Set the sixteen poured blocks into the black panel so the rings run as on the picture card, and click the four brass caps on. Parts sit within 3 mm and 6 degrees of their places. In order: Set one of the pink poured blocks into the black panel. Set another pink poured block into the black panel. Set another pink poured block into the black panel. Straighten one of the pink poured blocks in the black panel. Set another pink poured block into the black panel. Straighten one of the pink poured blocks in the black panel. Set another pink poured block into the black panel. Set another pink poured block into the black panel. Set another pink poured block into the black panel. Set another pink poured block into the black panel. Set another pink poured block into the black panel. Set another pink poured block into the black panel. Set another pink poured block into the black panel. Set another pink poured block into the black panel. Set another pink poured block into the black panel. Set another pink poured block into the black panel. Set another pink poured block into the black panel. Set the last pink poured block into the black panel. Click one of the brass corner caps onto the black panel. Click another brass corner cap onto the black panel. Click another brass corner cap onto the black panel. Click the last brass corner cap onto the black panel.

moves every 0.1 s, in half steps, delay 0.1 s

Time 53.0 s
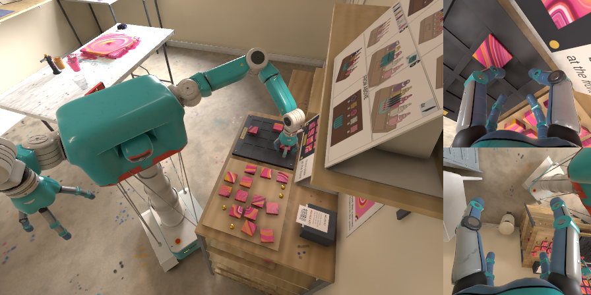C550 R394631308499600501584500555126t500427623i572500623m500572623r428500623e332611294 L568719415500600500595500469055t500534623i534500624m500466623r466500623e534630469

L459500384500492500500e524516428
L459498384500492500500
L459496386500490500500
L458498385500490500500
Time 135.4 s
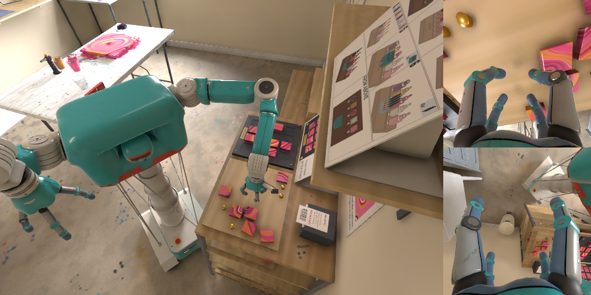C550 R394631307499600501584500555126t500427623i572500623m500572623r428500623e332611294 L525720362500600500503500400053t500533623i533500623m500467623r467500623e539639431

L474500380500560500500
L476502389500556500500
L480504408497546500500
L485506436497532500500
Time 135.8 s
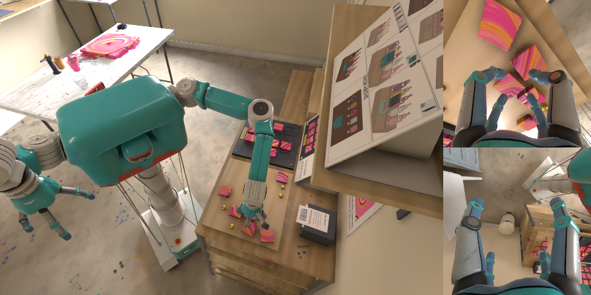C550 R394631307499600501584500555126t500427623i572500623m500572623r428500623e332611294 L519720336499600501460501408053t500534623i533500623m500467623r467500623e532645407

L491504464499518498500
L497504485499508498500
hold
L501502502
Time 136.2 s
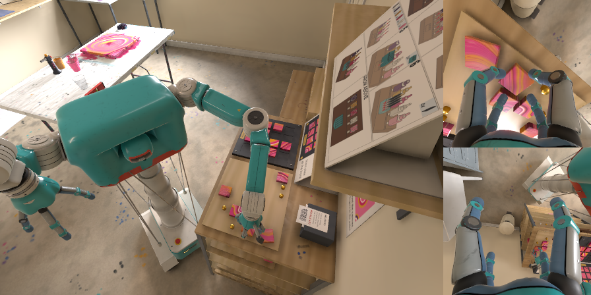C550 R394631307499600501584500555126t500427623i572500623m500572623r428500623e332611294 L517722329500600500449500414053t500534623i533500623m500467623r467500623e526648398

hold
L498498501
hold
hold
hold
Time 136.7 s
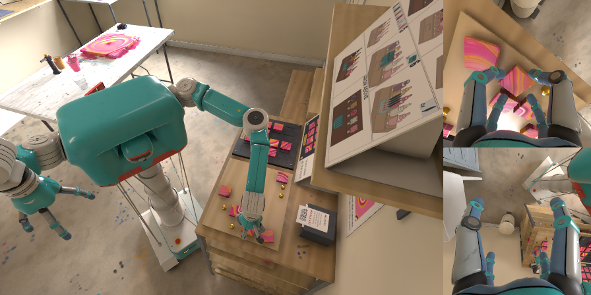C550 R394631307499600501584500555126t500427623i572500623m500572623r428500623e332611294 L517722329500600500449500414053t500534623i533500623m500467623r467500623e526648398

hold
L500500503t500501500i501500500m500499500r499500500
L500506503
L500512503
L500516503m500499500
L500514503
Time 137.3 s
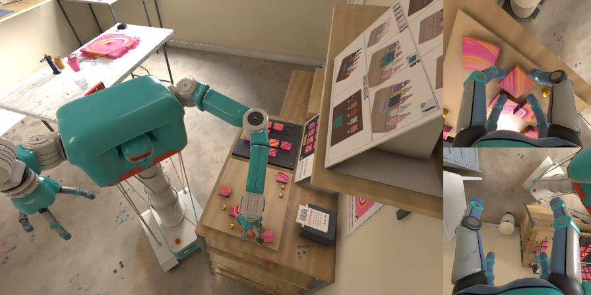C550 R394631307499600501584500555126t500427623i572500623m500572623r428500623e332611294 L518724329500600500449500414055t500534623i534500623m500466623r466500623e526649398

L498510501
hold
hold
hold
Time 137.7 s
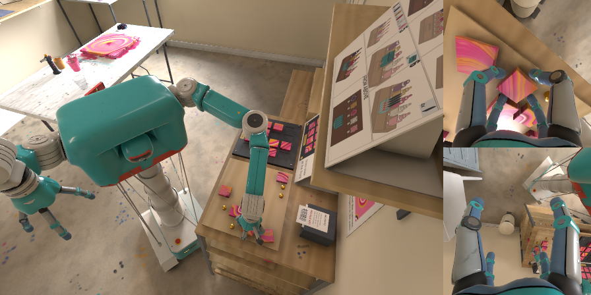C550 R394631307499600501584500555126t500427623i572500623m500572623r428500623e332611294 L518727329500600500449500414055t500534623i534500623m500466623r466500623e526651398

Lt500496500i496500500m500505500r505500500
hold
Lt500496500i496500500
Lt500496500i496500500m500505500r505500500
Lt500498500i501500500m500499500r499500500
Lt500498500i495500499m500505499r505500499
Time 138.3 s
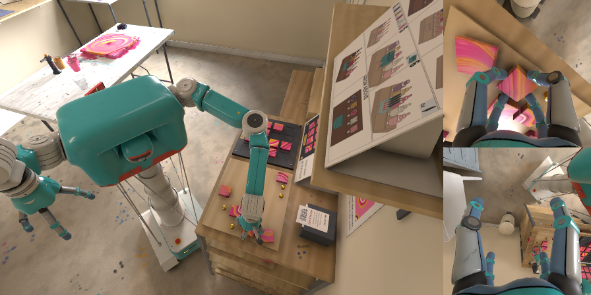C550 R394631307499600501584500555126t500427623i572500623m500572623r428500623e332611294 L517727329500600500449500414046t500530623i530500623m500470623r470500623e526651398

Lt500494498i490500497m500511497r510500497
L500498503t500491497i486500496m500515495r515500495
L500492503
L498484501
L500472503500498500500m500513496r513500496
L504462509500496500500e508470507
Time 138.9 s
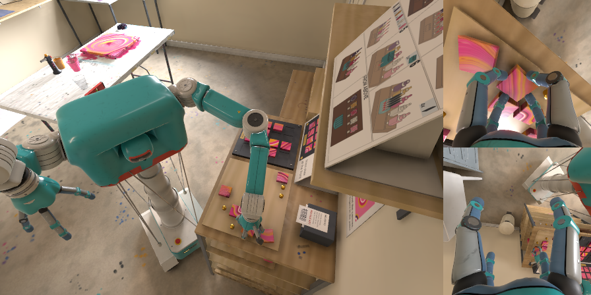C550 R394631307499600501584500555126t500427623i572500623m500572623r428500623e332611294 L517725329500600500449500414045t500529623i529500623m500471623r471500623e526650398

L515464527500486500500e518470524
L526472553501472502500
L542486578501458502500
L554492597500448500500
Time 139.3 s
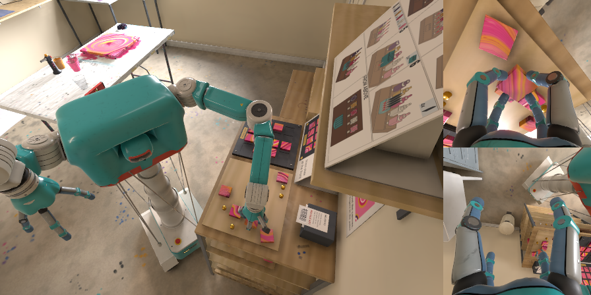C550 R394631307499600501584500555126t500427623i572500623m500572623r428500623e332611294 L522719337500600501463500407045t500529623i529500623m500471623r471500623e530645404

L559496608503442500500
L559496611503442500500
L560496612503440500500
L562496611504440499500
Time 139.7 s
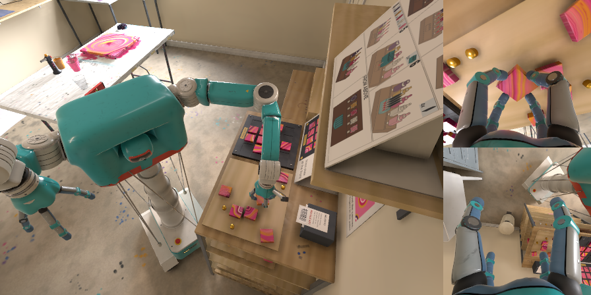C550 R394631307499600501584500555126t500427623i572500623m500572623r428500623e332611294 L537719364499600501513502401045t500529623i529500623m500471623r471500623e539640431

L562496611504440499500
L560498612503440498500
L559498611503442498500
L560496612504442499500
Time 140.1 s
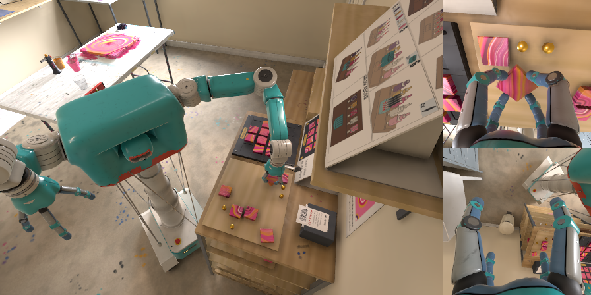C550 R394631307499600501584500555126t500427623i572500623m500572623r428500623e332611294 L551719388499600504556504417045t500529623i529500623m500471623r471500623e539635452

L560498609503442498500e484472569
L560502609503442498500
L556504600503446498500
L546510586503454498500
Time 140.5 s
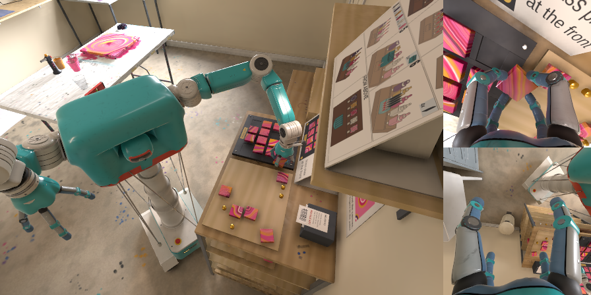C550 R394631308499600501584500555126t500427623i572500623m500572623r428500623e332611294 L565720411498600505586505449045t500529623i529500623m500471623r471500623e536631465

L533512562502466499500
L518514534502482499500
L508512514502494499500
L501508504
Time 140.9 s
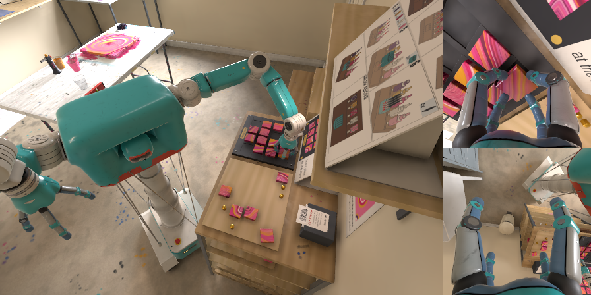C550 R394631307499600501584500555126t500427623i572500623m500572623r428500623e332611294 L570723420497600506593504464045t500529623i529500623m500471623r471500623e535631468

L498504501
L498500501
hold
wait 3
L500500500
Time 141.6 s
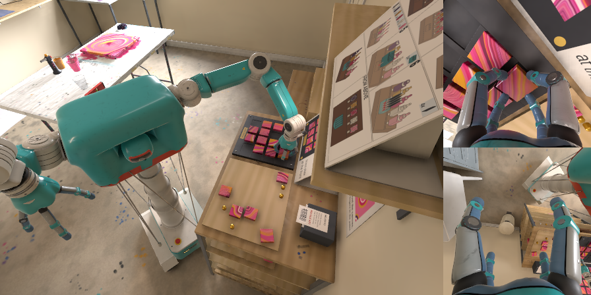C550 R394631307499600501584500555126t500427623i572500623m500572623r428500623e332611294 L570724420497600506593505464045t500529623i529500623m500471623r471500623e535632468

L500504500500498500500
L500506500
L500504500
L499504498497500500500
